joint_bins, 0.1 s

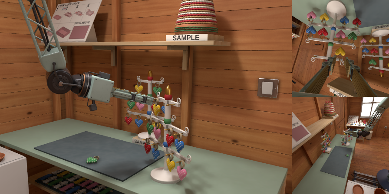R joints -3 36 125 35 -58 -11, 931 -124 317, 85 -45 -28, 47 88 0, 36. Torso joints 157. Base. Camera 81 -736 510, 80 57 -17, 58 -81 1

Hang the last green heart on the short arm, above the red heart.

126 125 131 128 134 129 53 128 128 128 128
